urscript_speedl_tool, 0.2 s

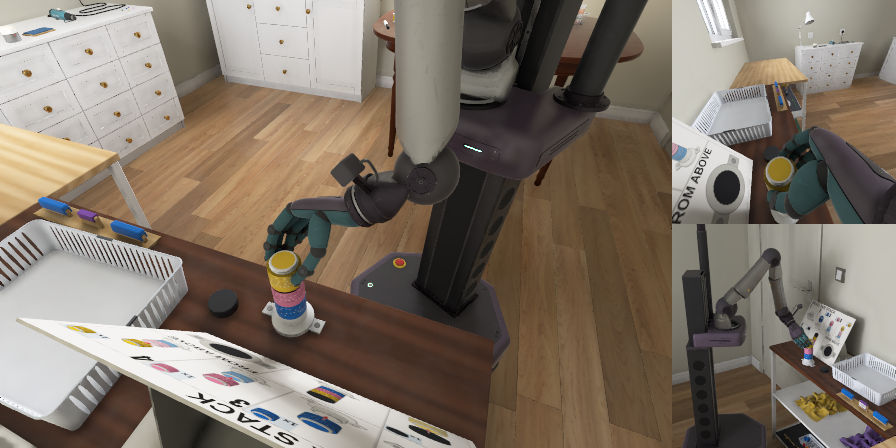R -80 389 342, -49 76 -43, -66 1 75, 44, tips 15 16 124, 21 75 125, 4 75 125, -12 68 121, -28 90 109. Base. Camera 525, -1 67 74, 100 1 0

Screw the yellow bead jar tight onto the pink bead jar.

speedl(in_tool([-0.001, -0.006, 0.000, -1.05, 0.00, 1.23]), a=5)
rq_move(177)
set_thumb([0.000, 0.000, 0.000])
set_index([0.000, 0.000, 0.000])
set_middle([0.000, 0.000, 0.000])
set_ring([0.000, 0.000, 0.000])
set_little([0.000, 0.000, 0.000])
set_base([0.000, 0.000, 0.00])
